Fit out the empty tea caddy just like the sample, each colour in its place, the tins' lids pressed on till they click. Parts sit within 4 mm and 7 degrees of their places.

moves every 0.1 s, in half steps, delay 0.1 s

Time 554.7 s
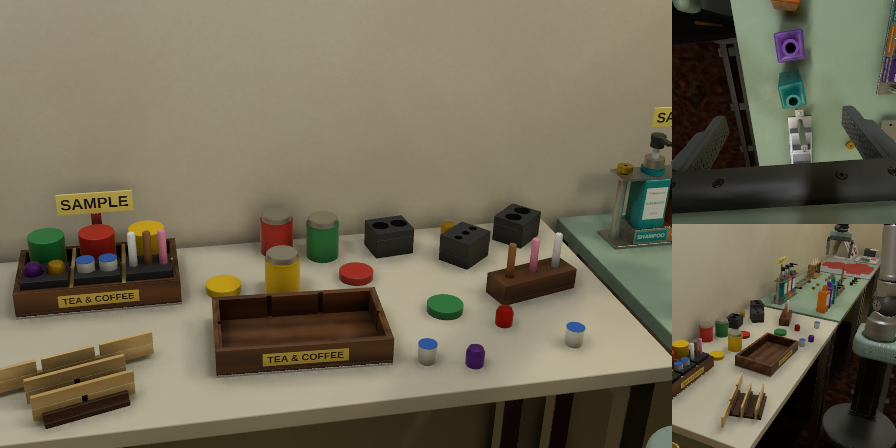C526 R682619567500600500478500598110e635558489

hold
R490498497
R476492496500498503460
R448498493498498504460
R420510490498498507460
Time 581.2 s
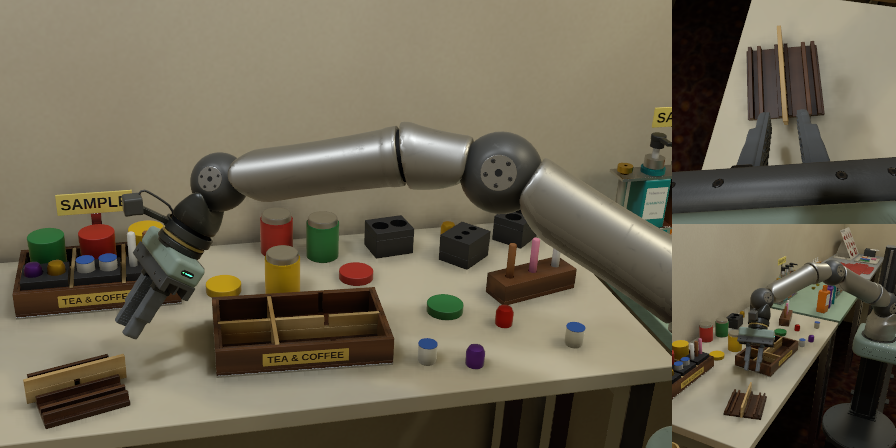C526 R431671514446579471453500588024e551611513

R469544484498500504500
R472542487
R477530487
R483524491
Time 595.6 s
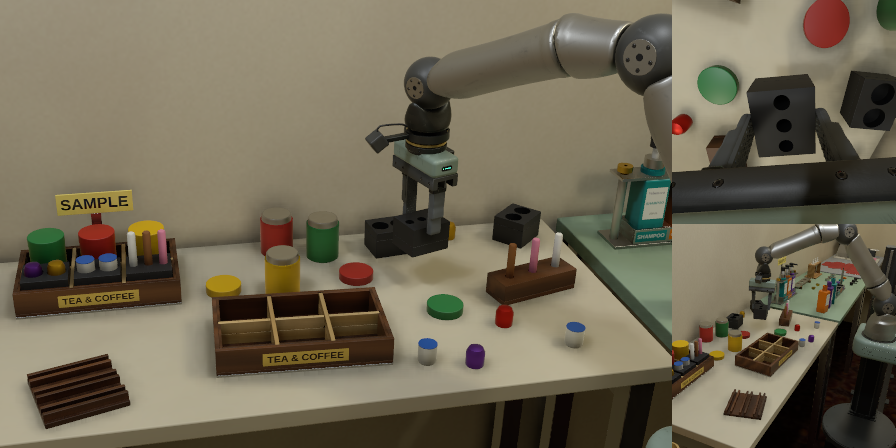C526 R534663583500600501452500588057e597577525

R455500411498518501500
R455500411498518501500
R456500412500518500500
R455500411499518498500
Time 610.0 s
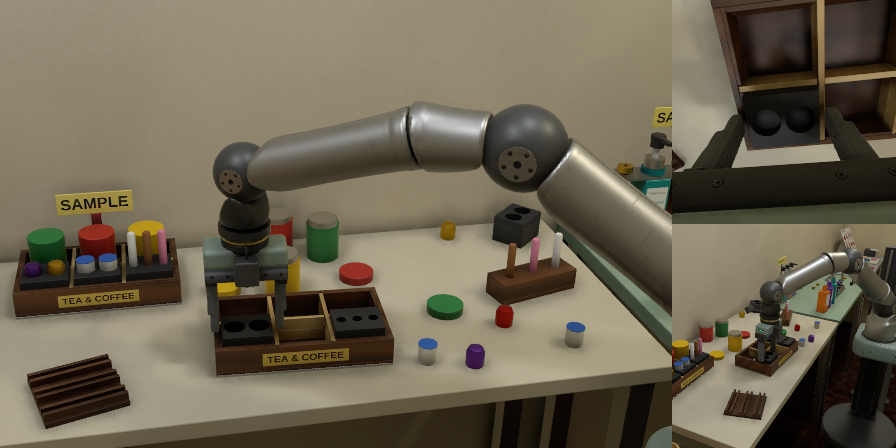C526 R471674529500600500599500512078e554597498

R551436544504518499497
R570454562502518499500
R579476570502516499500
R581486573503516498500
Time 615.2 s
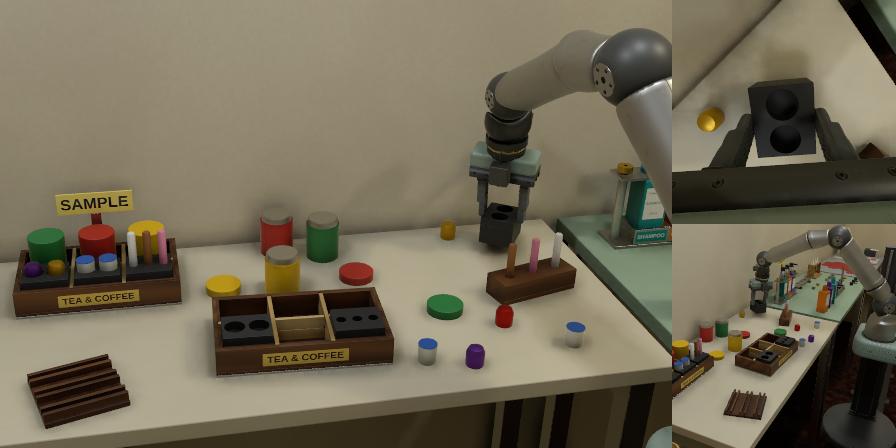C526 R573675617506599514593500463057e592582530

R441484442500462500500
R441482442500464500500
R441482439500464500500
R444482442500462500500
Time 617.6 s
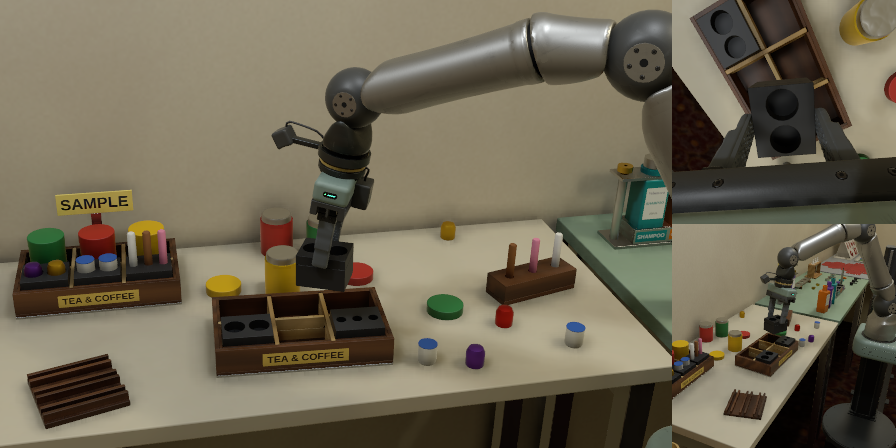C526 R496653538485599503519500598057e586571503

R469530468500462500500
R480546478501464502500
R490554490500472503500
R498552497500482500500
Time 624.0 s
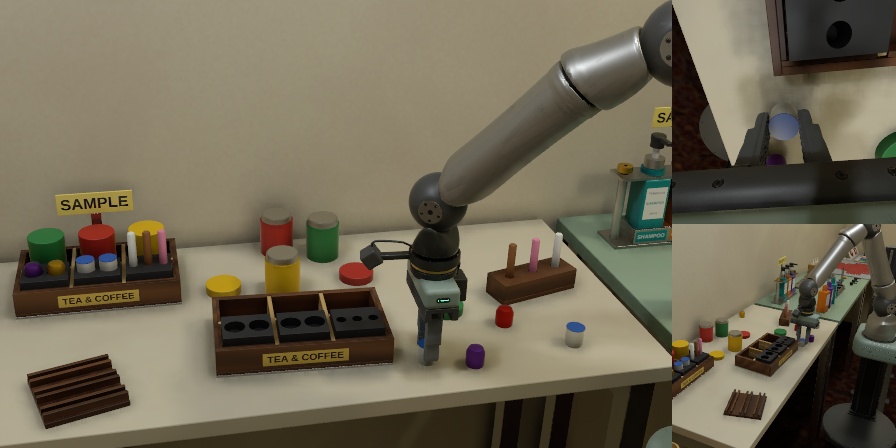C526 R534686528500600500485500599027e595566501

hold
hold
R500472500
R497442500
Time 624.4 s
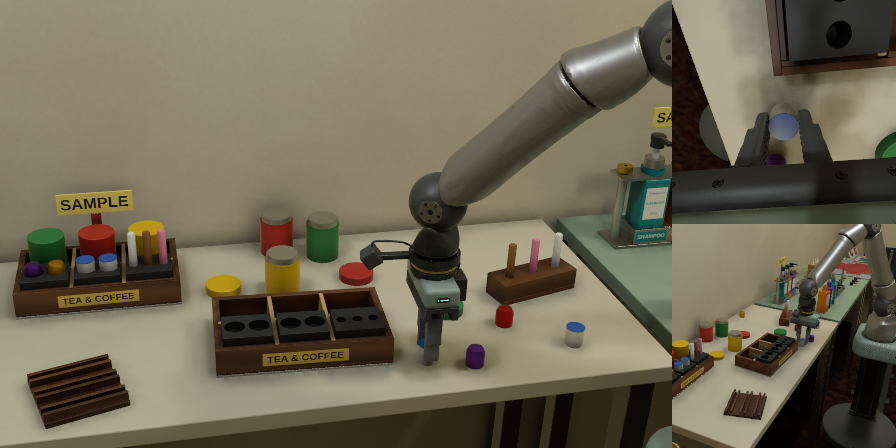C526 R534685528500600500485500599027e595566501

R487422500
R470418504
R440438505
R411466507
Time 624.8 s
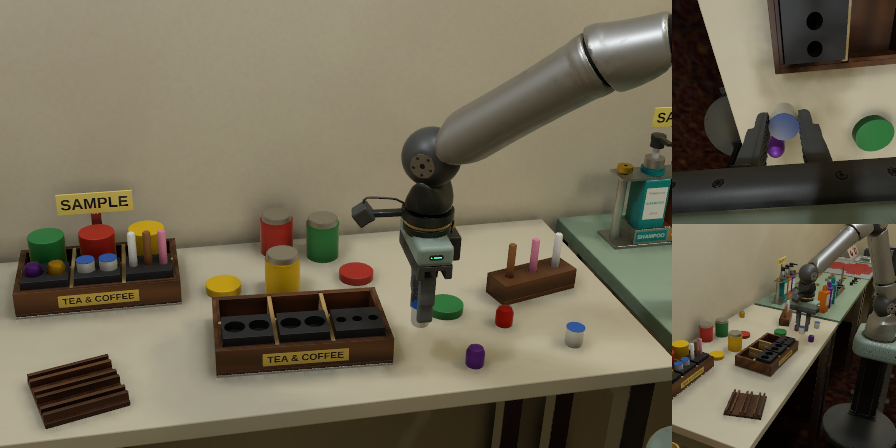C526 R529668529500600500485500599027e600563497

R395490509
R395498509
R397502508
R404504508
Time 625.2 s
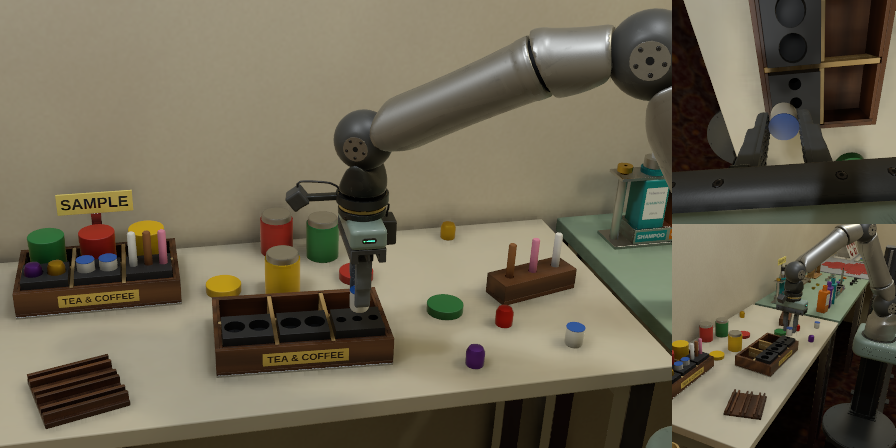C526 R507666531501600500485500599027e587570502

R434514507
R464524503
R486520501
R496512501
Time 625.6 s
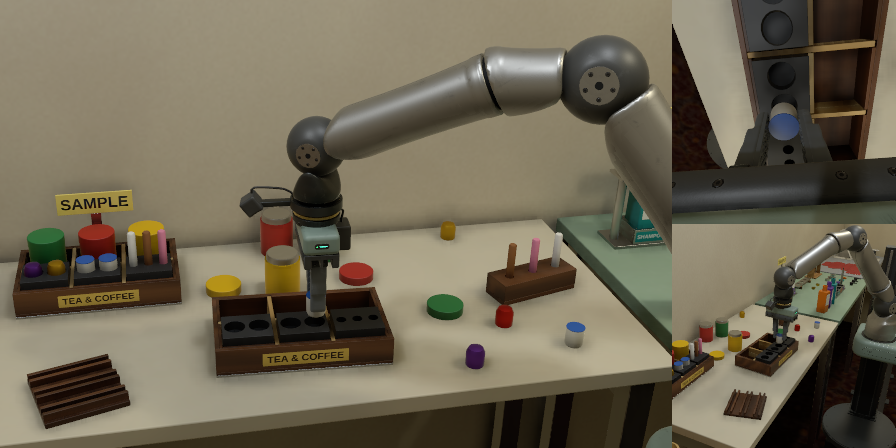C526 R494669532501600500485500599027e575579506

hold
hold
hold
R502502499
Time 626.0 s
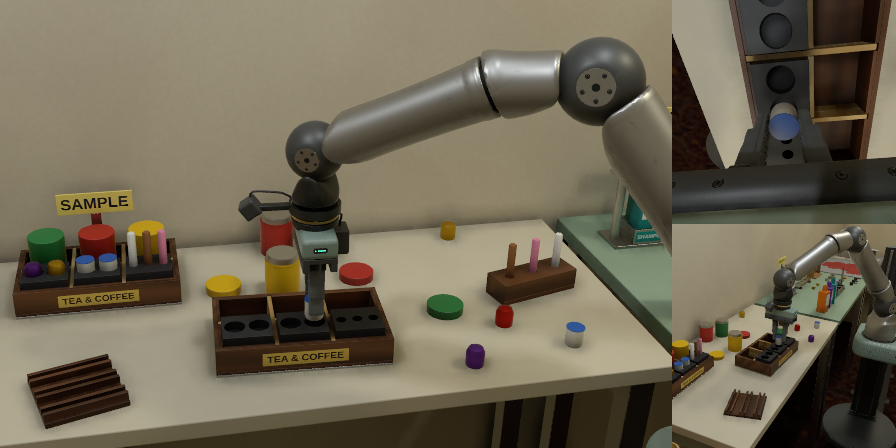C526 R494670532500600500485500599027e574579506

R503504500
R503508500
R500510500
R500510500
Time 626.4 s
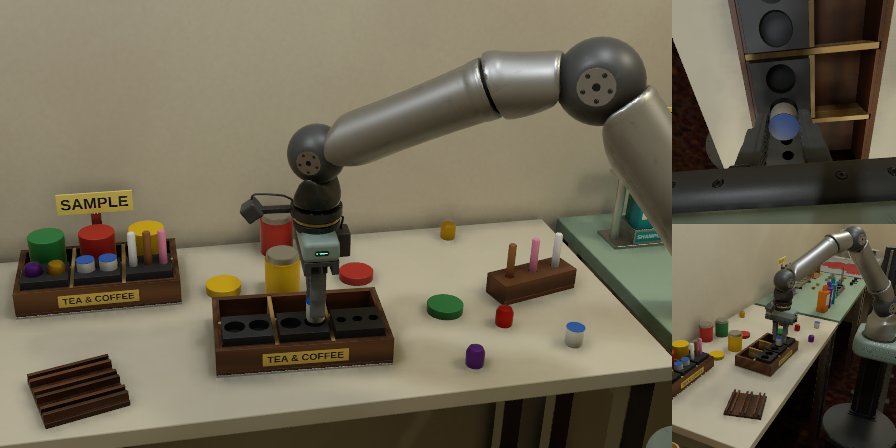C526 R494672532500600500485500599027e575579506

R500510500
R500512500
R500512500
R500512500
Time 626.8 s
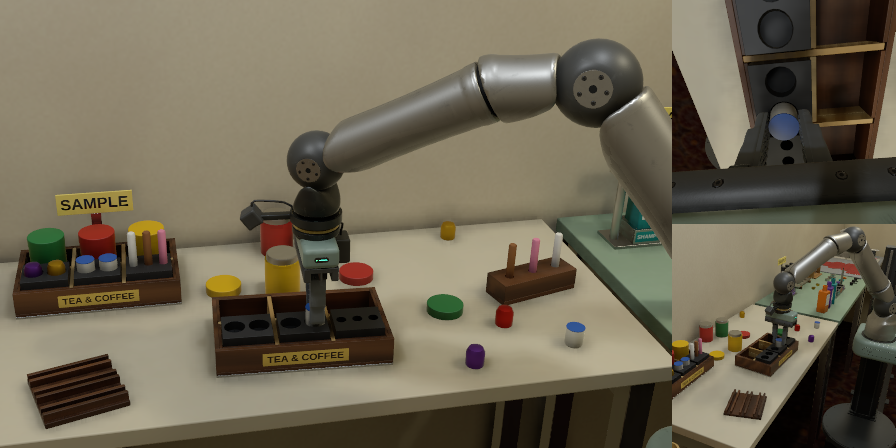C526 R494674532500600500485500599027e574580507

R500510500
R500506500
hold
hold
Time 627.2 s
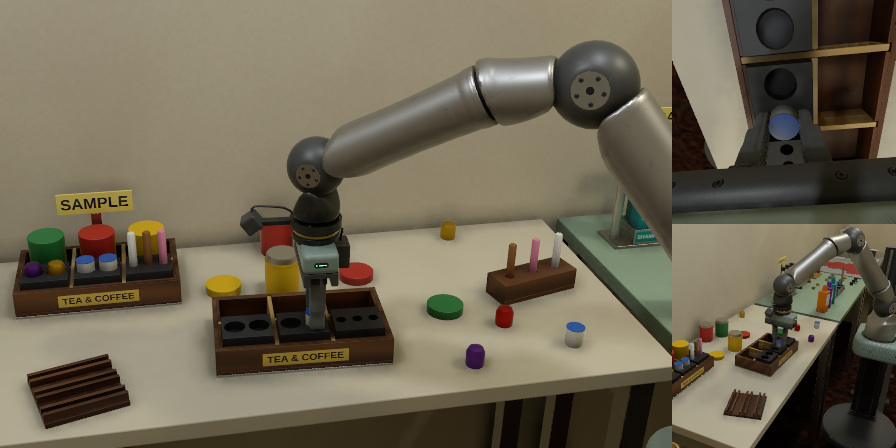C526 R494676532500600500485500599027e573580507

R500500500500500500509
hold
hold
hold
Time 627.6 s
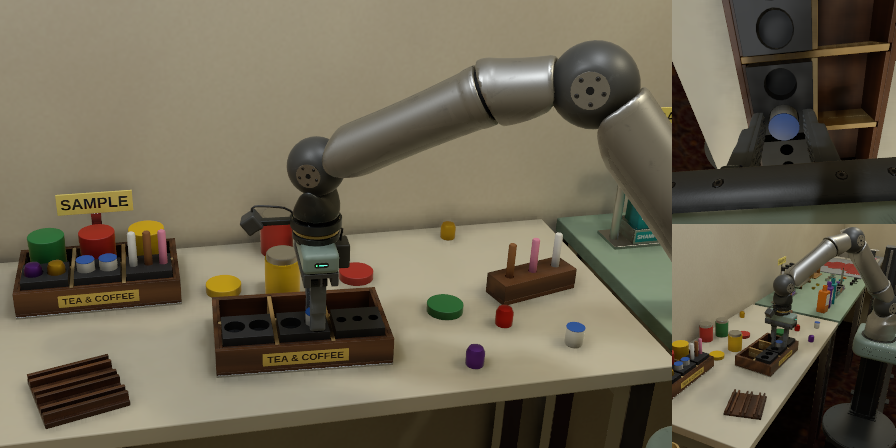C526 R494676532500600500485500599036e573580507

hold
hold
R500472500
R504442502
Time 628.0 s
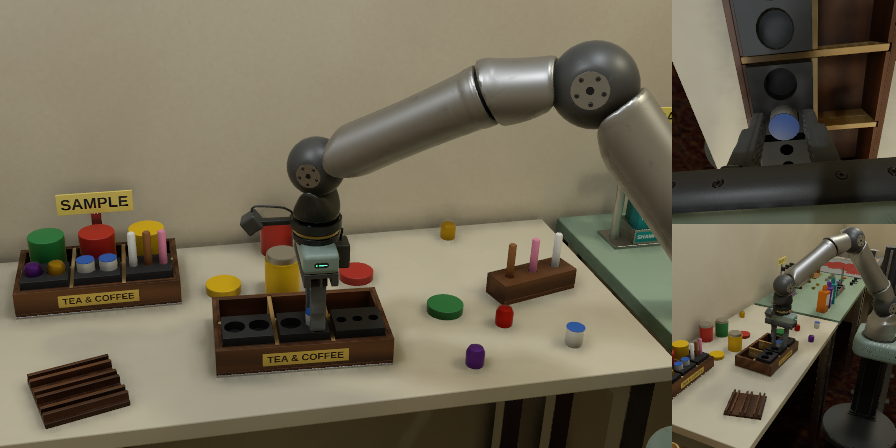C526 R494675532500600500485500599036e573580507

R523426513
R544428526500500500494
R570452539
R590482549e565466505
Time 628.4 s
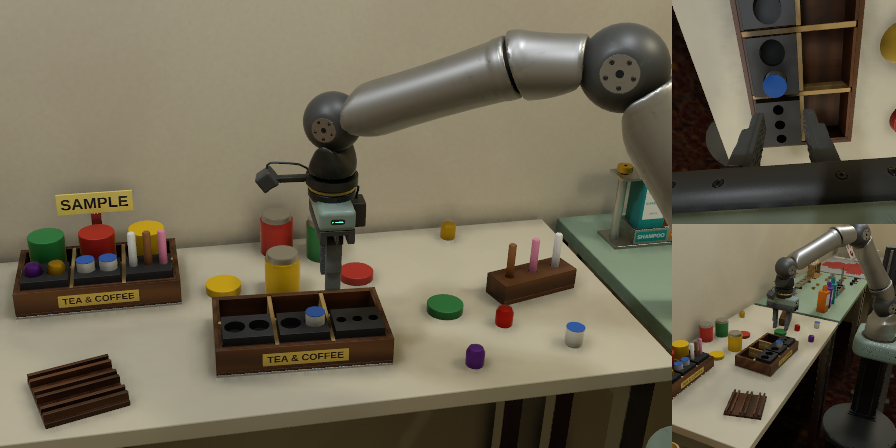C526 R501660536500600500485500599036e580575505

R598496555
R598498555
R595500552
R596502554
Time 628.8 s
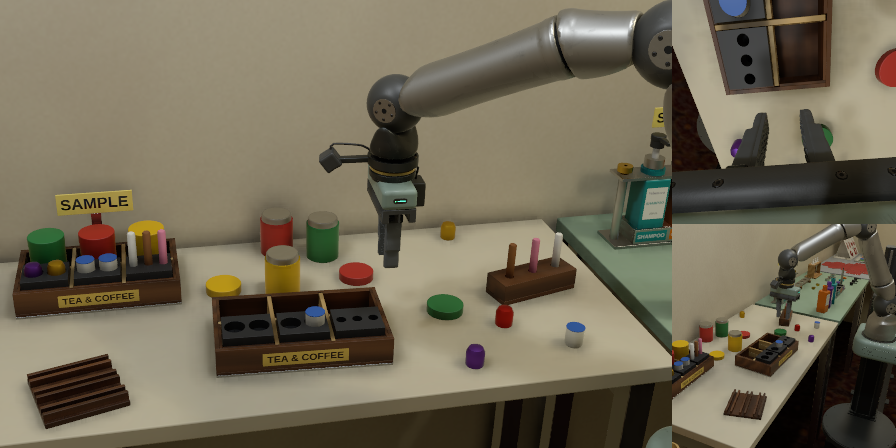C526 R523659548500600500485500599030e594568505

R598502555
R598500555
R596500554
R596500554
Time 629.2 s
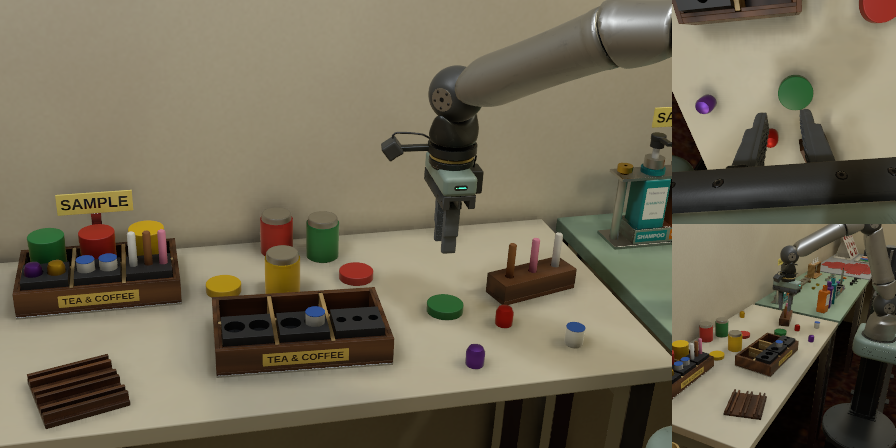C526 R544659560500600500485500599030e604564504

R596500554
R598502555
R596502554
R594500551
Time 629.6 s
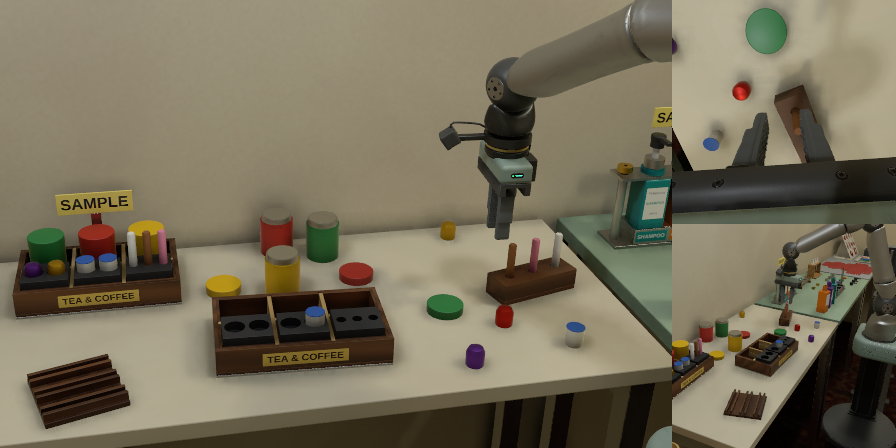C526 R566659572500600500485500599030e611563504

R576500541
R553500532
R528500516
hold
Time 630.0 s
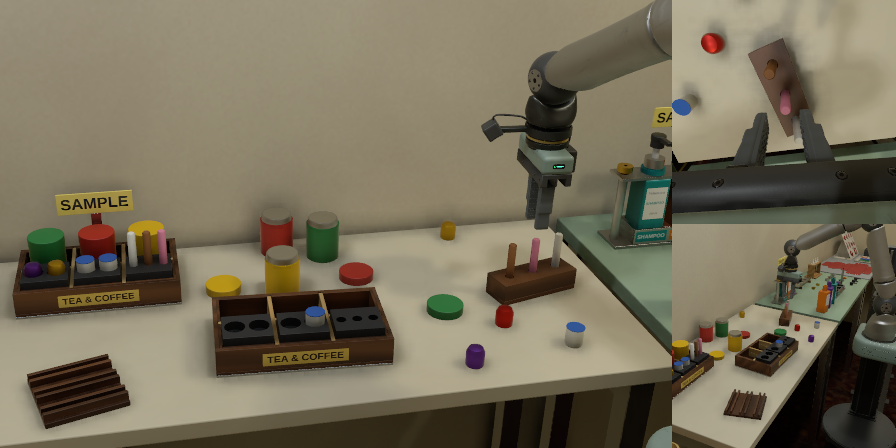C526 R581659580500600500485500599030e615562505

hold
hold
R498518501
R498536501
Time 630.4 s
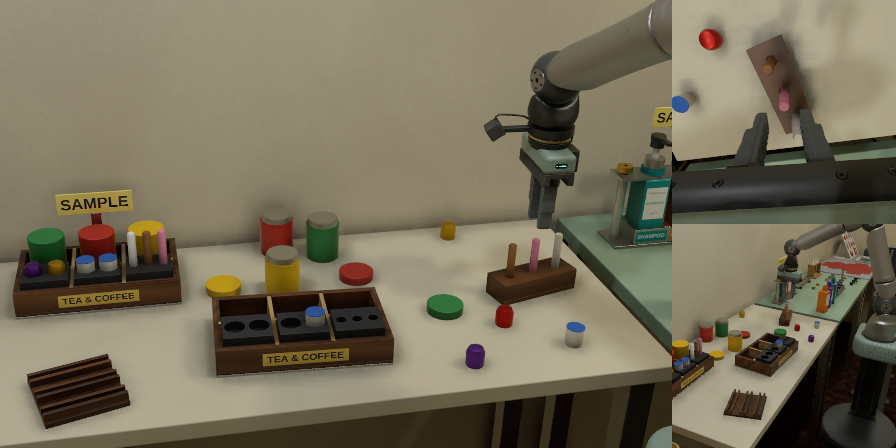C526 R581660580500600500485500599030e615562505

R498546501
R499548498e499508524
R499540498
R500526500
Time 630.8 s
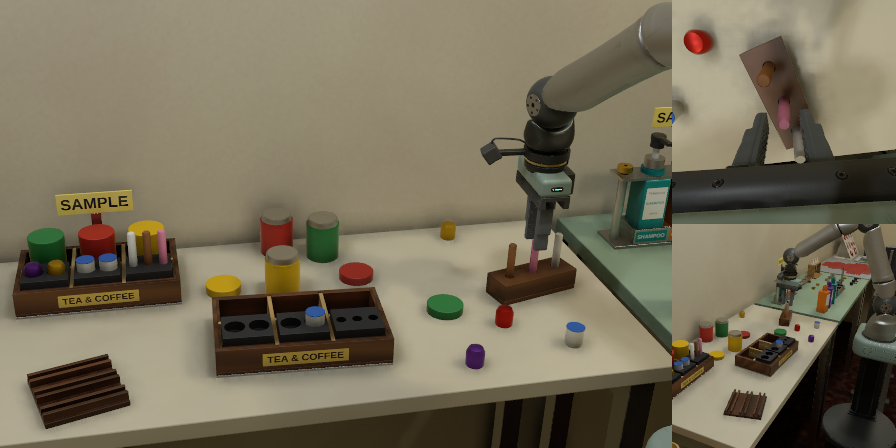C526 R581670580500600500485500599030e614564510

R500514500
hold
hold
R500498500500500500480
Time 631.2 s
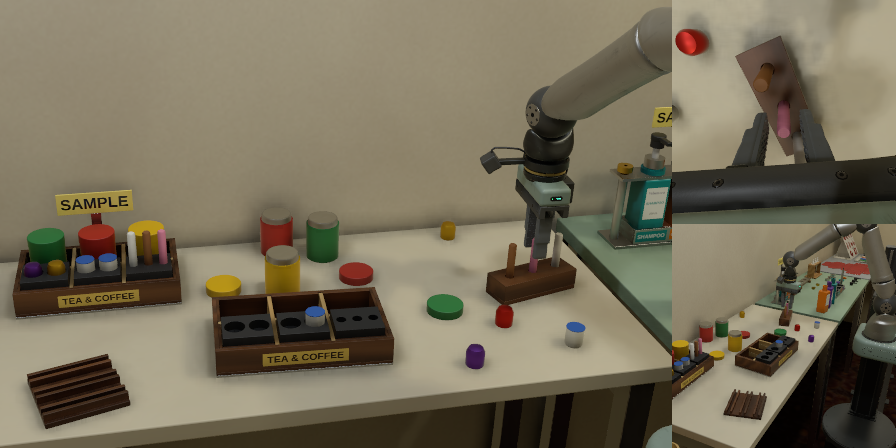C526 R581672580500600500485500599030e614565512

hold
R500500500
hold
hold
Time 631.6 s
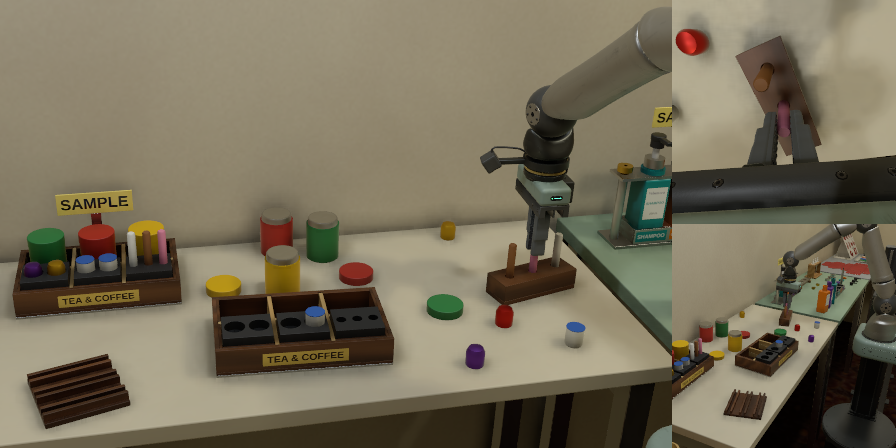C526 R581672580500600500485500599012e614565511

hold
R500478500
R500454500
R499434498
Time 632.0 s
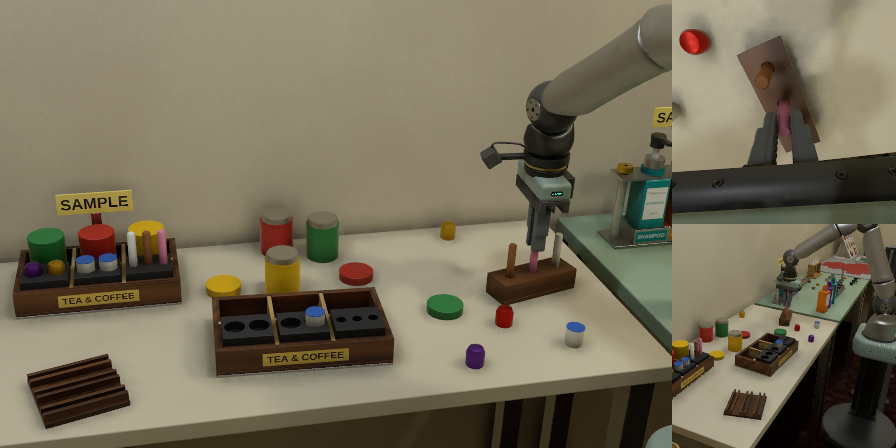C526 R581669580500600500485500599012e614564511

R499424498
R496412498
R489408493
R466430476
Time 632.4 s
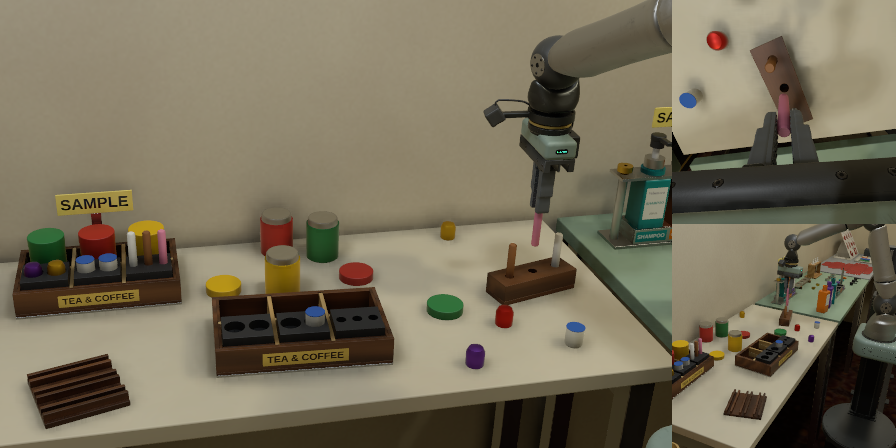C526 R580651580500600500485500599012e617562504

R442460459
R426490452
R418510445
R415518442
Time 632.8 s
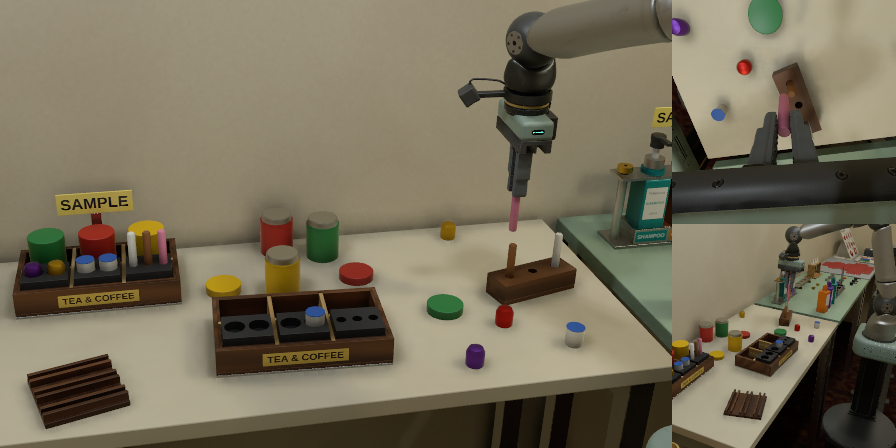C526 R567644571500600500485500599012e616560498

R415518442
R417516444
R415516442
R415516442
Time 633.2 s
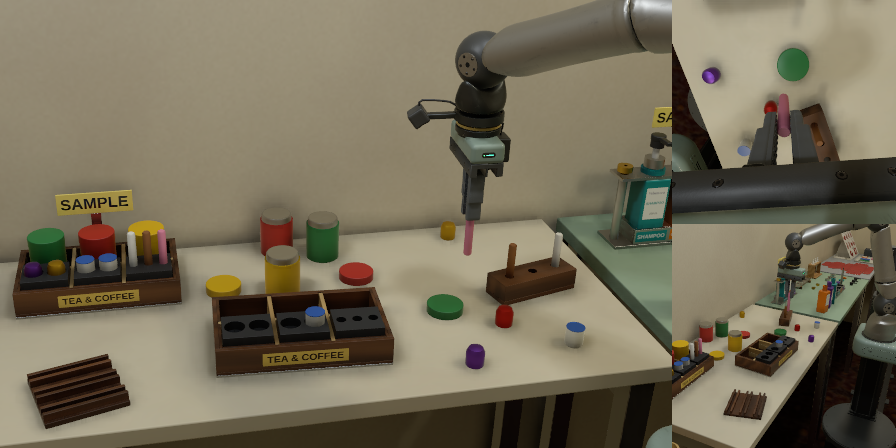C526 R548648558500600500485500599012e611561498

R415516442
R417516444e467514513
R415518442
R419516447
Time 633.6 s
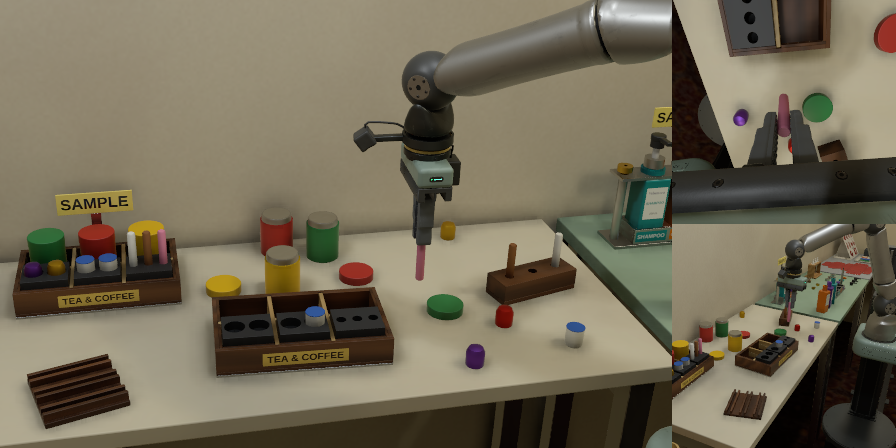C526 R529651545500600500485500599012e603563500

R425516447
R449524464
R472530481
R489522493
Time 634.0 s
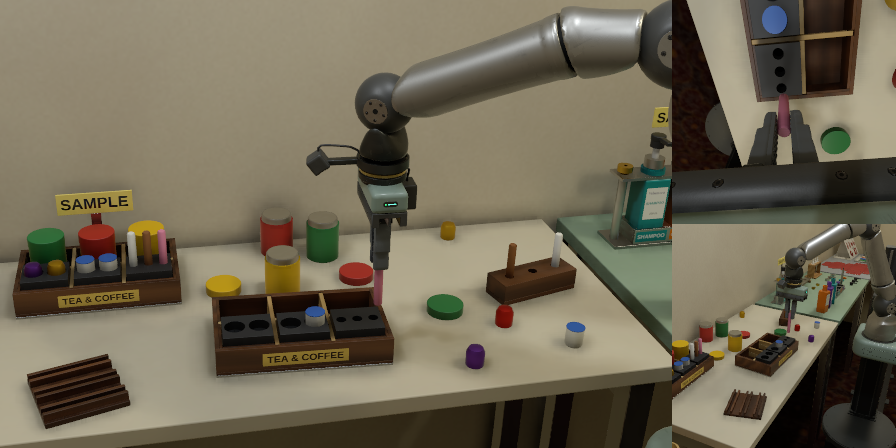C526 R516656536500600500485500599012e594567502

R499512498
hold
hold
hold
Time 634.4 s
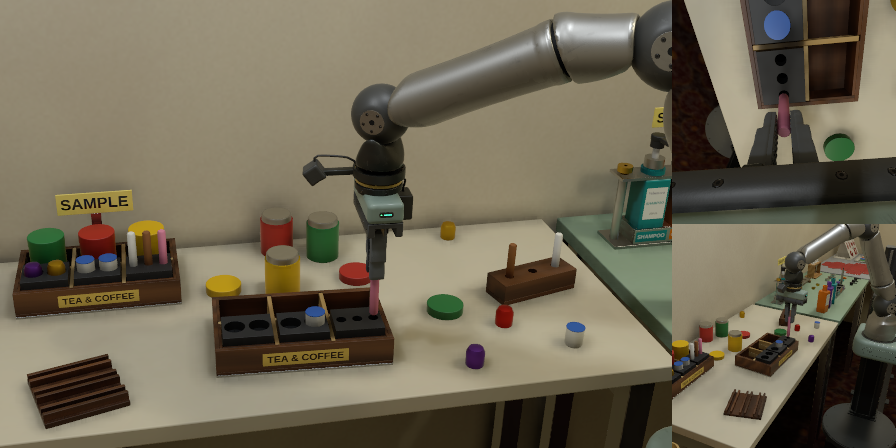C526 R515659535500600500485500599012e593568502

R500500500
R500504500
R500508500
R500510500
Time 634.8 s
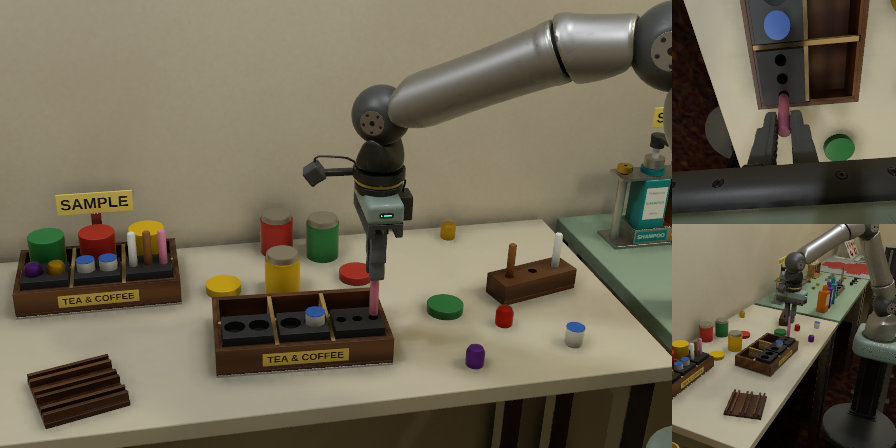C526 R515659535500600500485500599012e593568502

R500510500
R500512500
R500512500
R500512500
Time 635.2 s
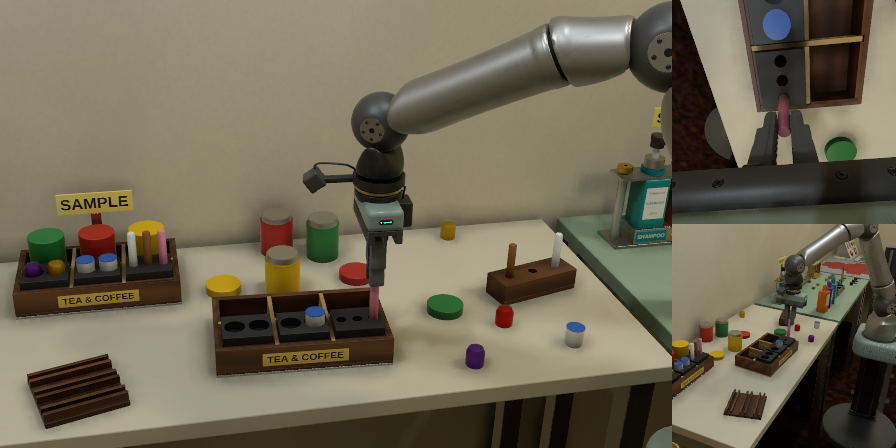C526 R515662535500600500485500599012e592568503

R500510500
R500510500
R500512500
R500512500
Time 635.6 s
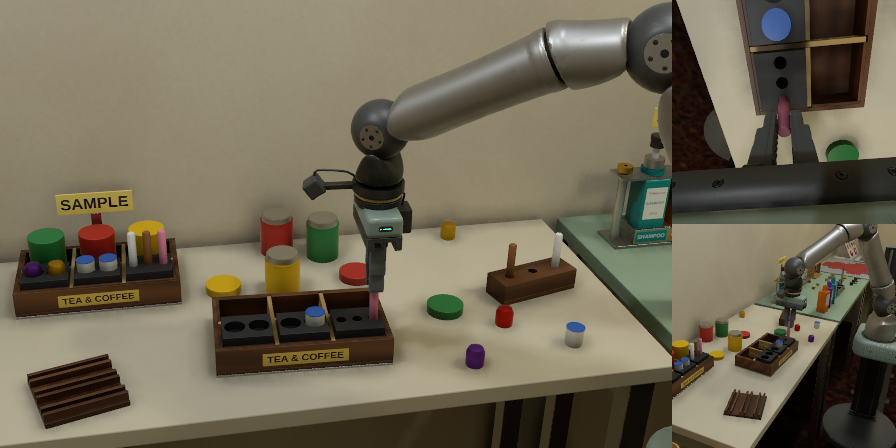C526 R515664535500600500485500599012e591569503

R500510500
R500510500
R500510500
R500510500
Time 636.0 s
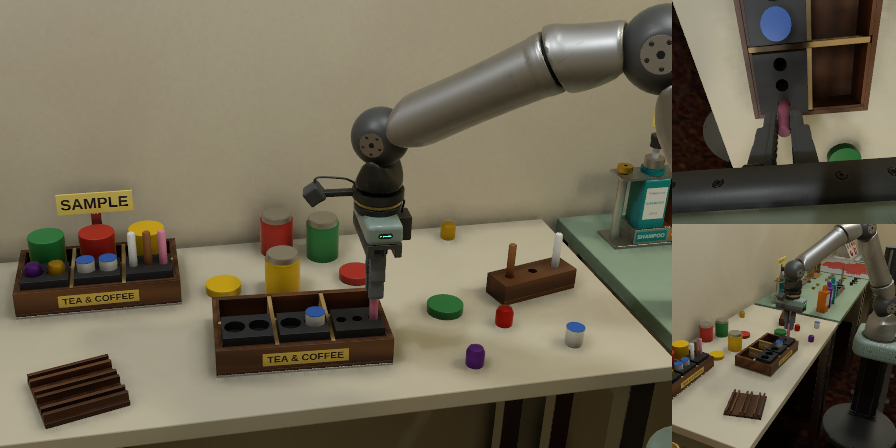C526 R515666535500600500485500599012e591569504

R500508500
hold
hold
R500500500500500500509
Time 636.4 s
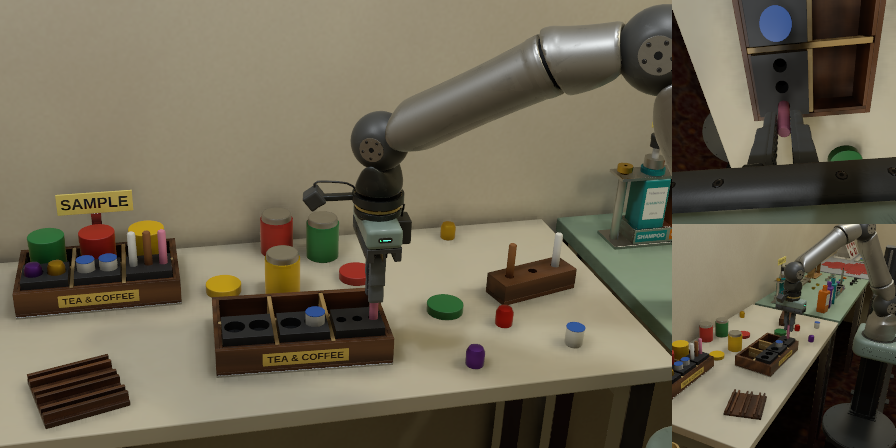C526 R515668535500600500485500599012e590569504

hold
hold
hold
hold
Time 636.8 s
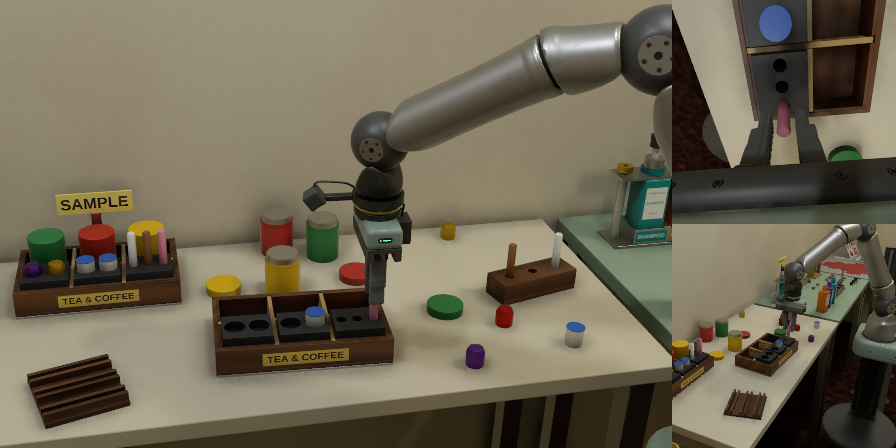C526 R515668535500600500485500599021e590569504

hold
hold
hold
R501476502
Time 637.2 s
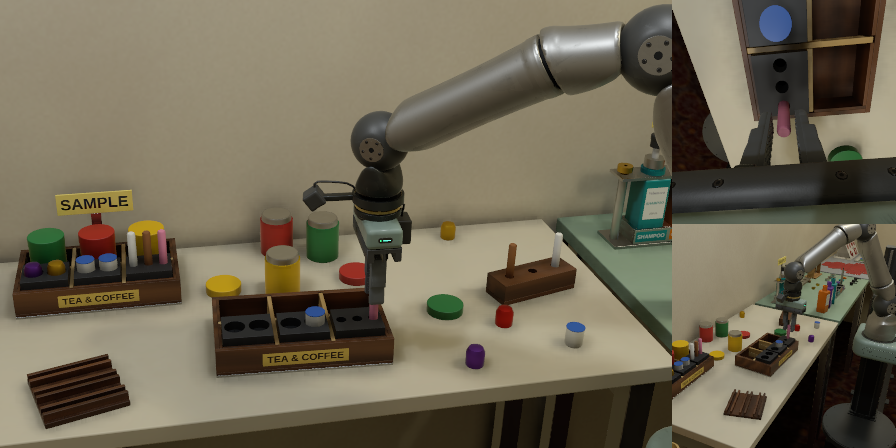C526 R515668535500600500485500599021e590569504

R506454501
R524446501
R547456504500500500525
R572482507
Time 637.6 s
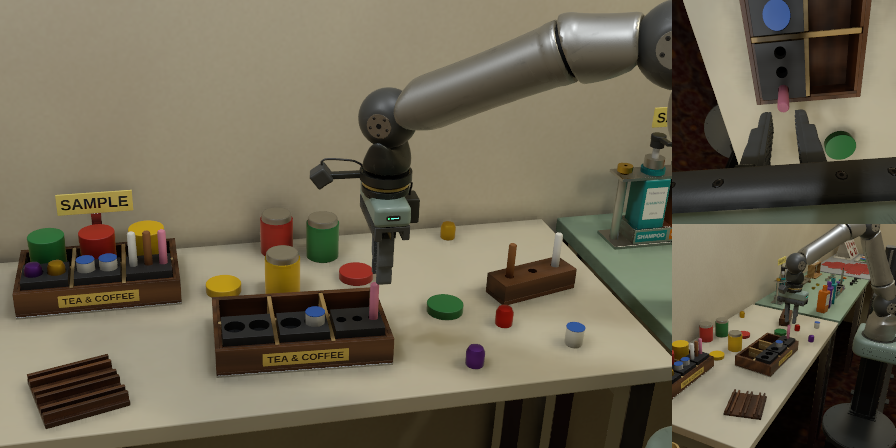C526 R519659535500600500485500599023e594567502

R589508506
R595522506
R596526508
R596528508
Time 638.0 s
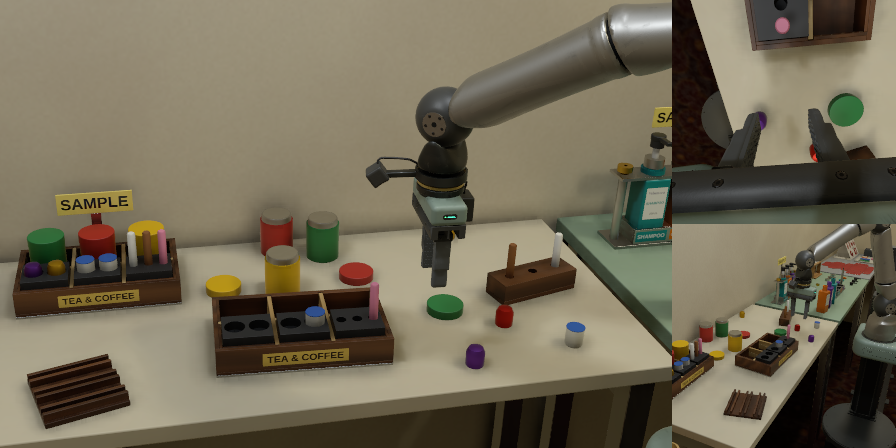C526 R538660537500600500485500599046e606562495

R595526506
R596526508
R595526506
R595526506
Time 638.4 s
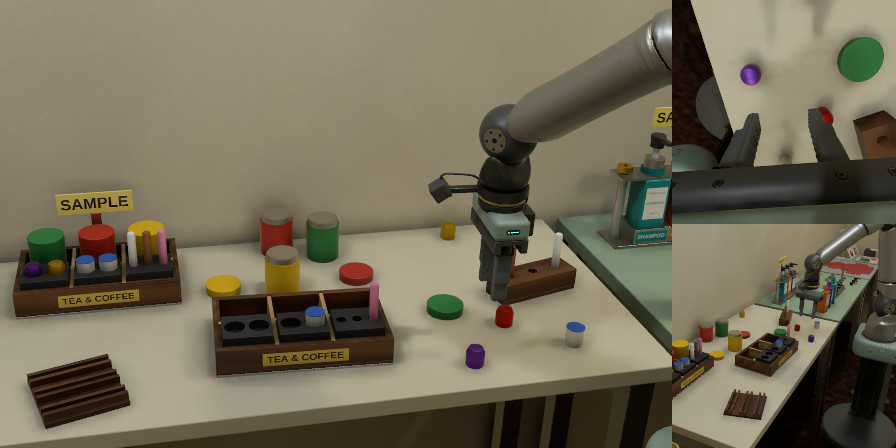C526 R559667538500600500485500599046e615559489

R595526506
R593528508
R589526509
R572520507
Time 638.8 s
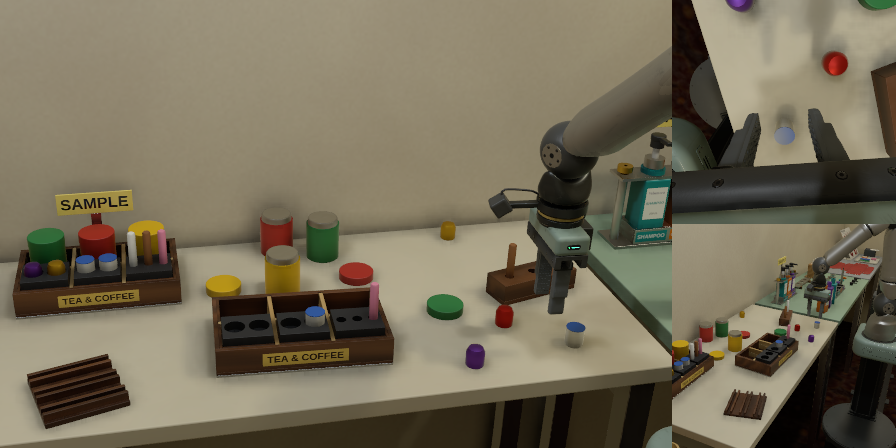C526 R580673540500600500485500599046e622557483

R551512503
R526506500
R507502499
hold
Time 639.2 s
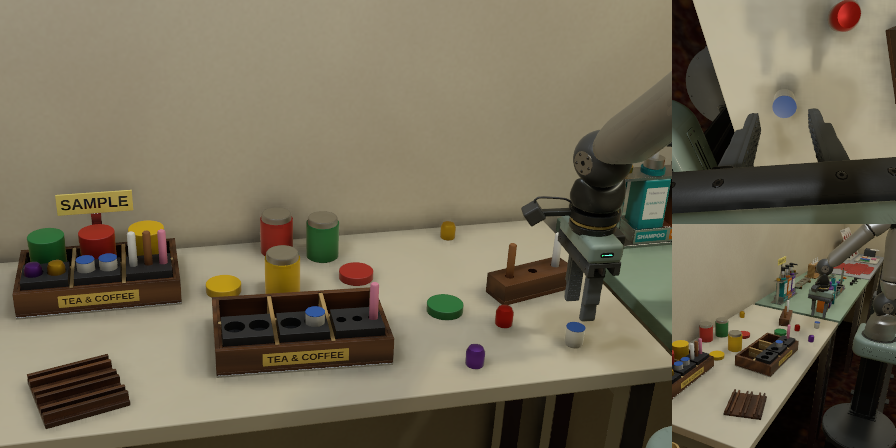C526 R590675541500600500485500599046e624557481

R498500501
hold
hold
R500526500
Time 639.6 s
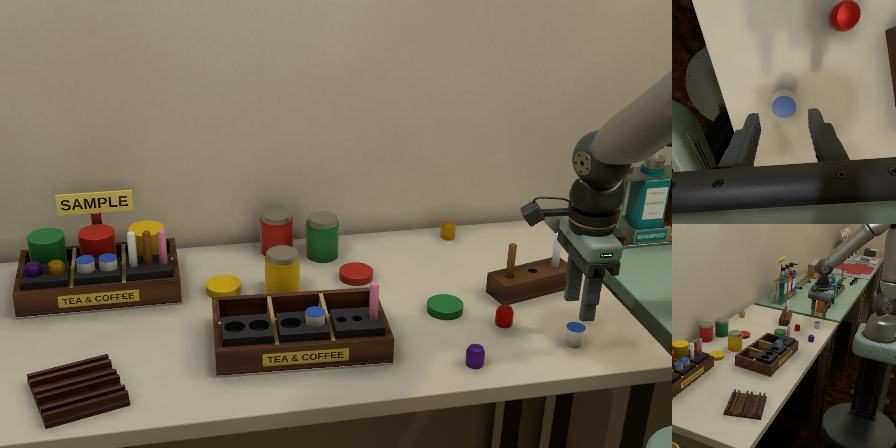C526 R589675541500600500485500599046e624557481

R500550500
R498552501
R500540500
R500522500
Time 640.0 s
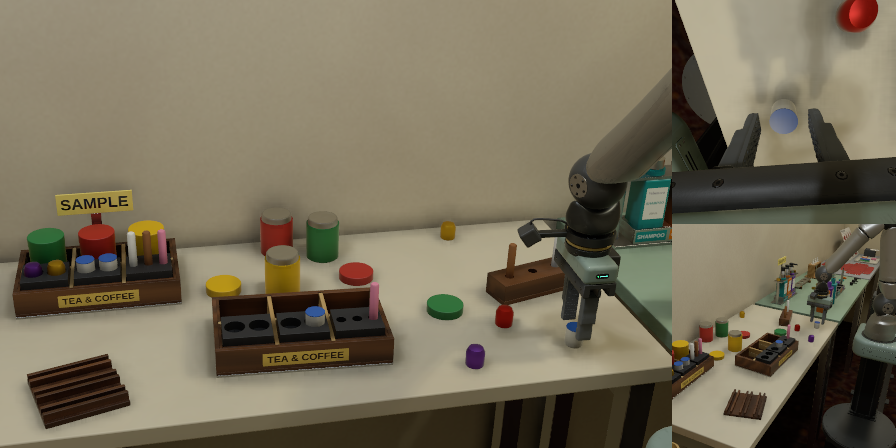C526 R589684541500600500485500599046e620558488

hold
hold
R500500500500500500479
hold
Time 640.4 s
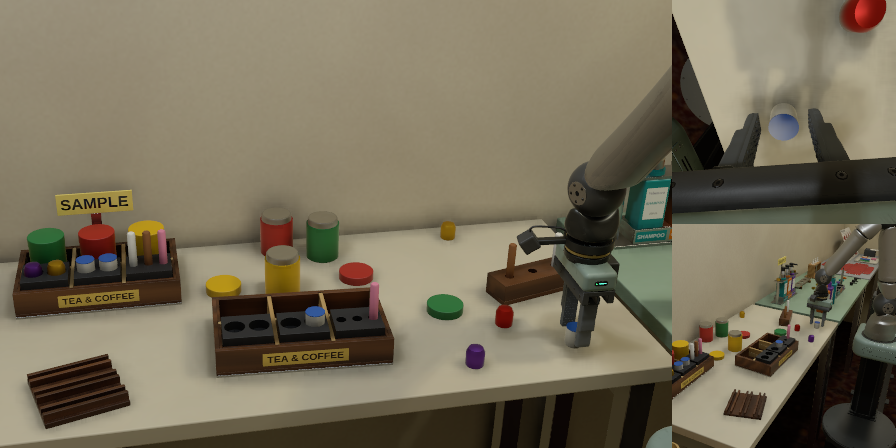C526 R589686541500600500485500599041e619558490

hold
hold
hold
hold
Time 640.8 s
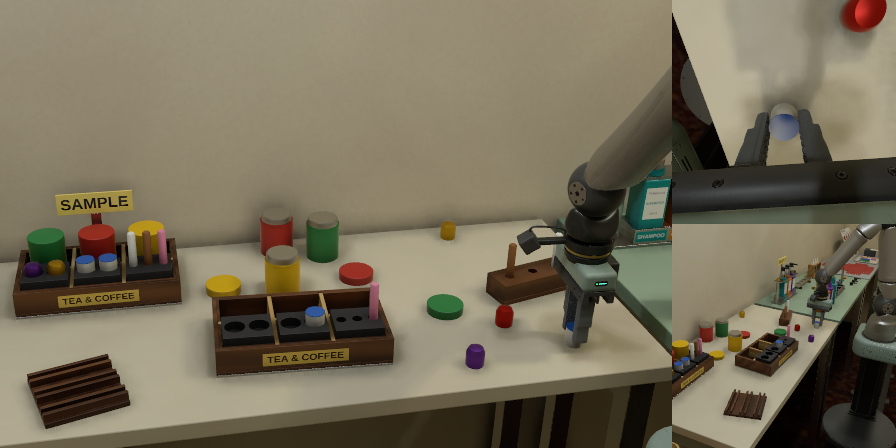C526 R589686541500600500485500599027e619558490

R494476499
R483452498
R454444493
R424450494
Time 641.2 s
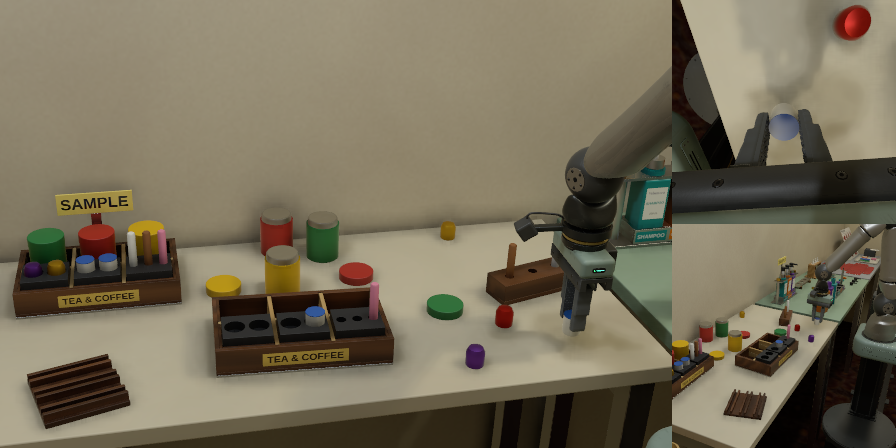C526 R586679540500600500485500599027e621558486

R407458492
R403464490
R400466490
R400466490
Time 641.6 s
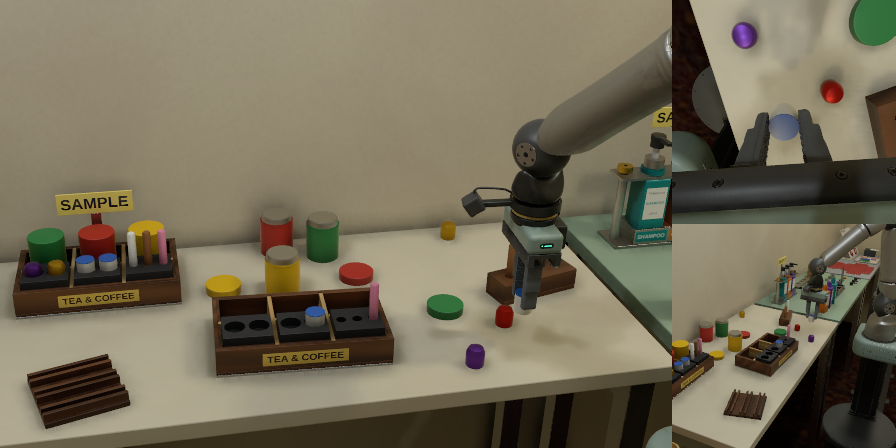C526 R566670538500600500485500599027e618558486

R403466490e470508529
R403466490
R401466492
R399466489
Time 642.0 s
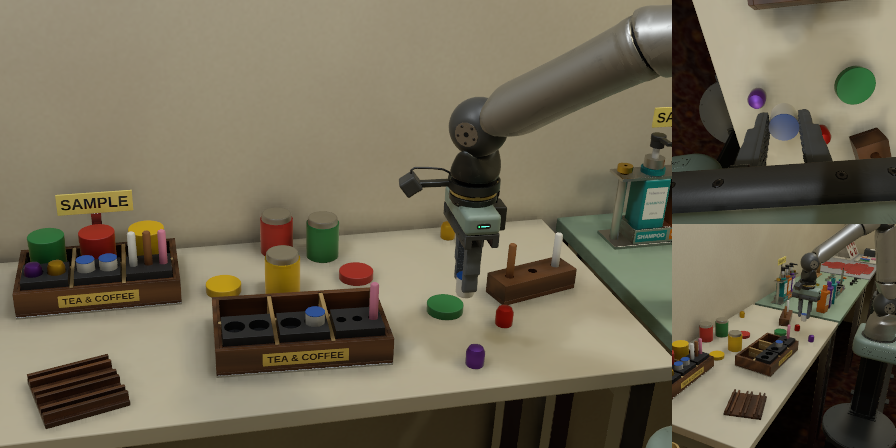C526 R544662536500600500485500599027e611560492

R403466490
R403468490
R400468490
R400466490
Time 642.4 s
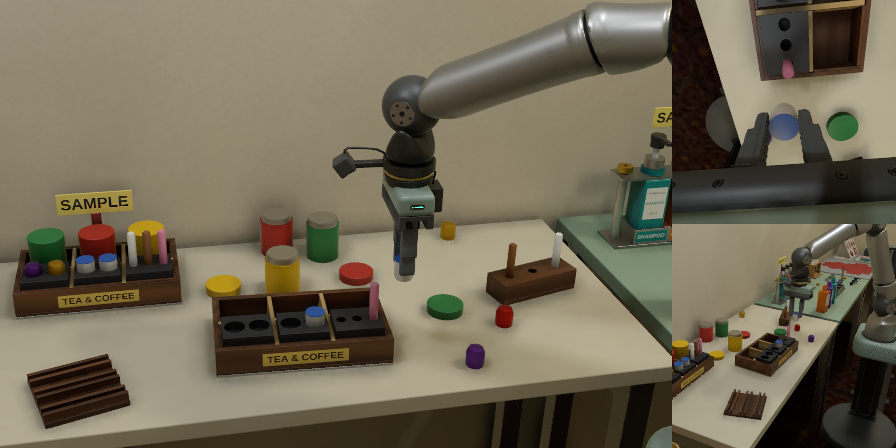C526 R522655534500600500485500599027e600564498

R403466490
R403468490
R403472490
R406482491e429550523
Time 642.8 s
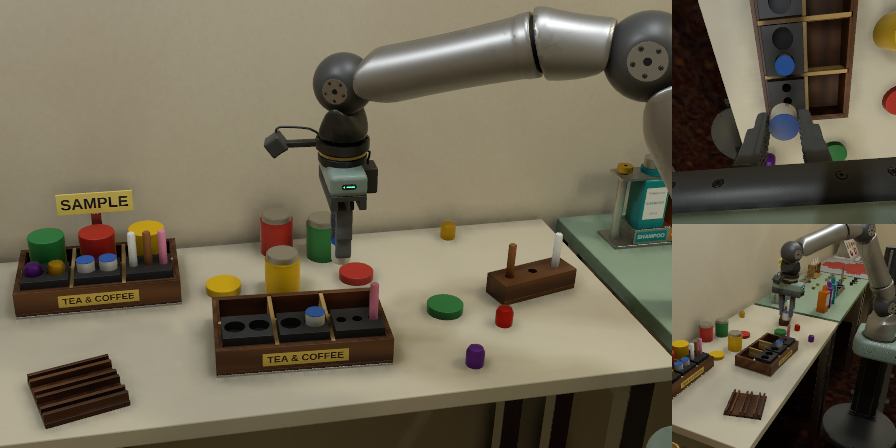C526 R500647532500600500485500599027e586571503

R425516493
R452552497
R476580499
R493592501
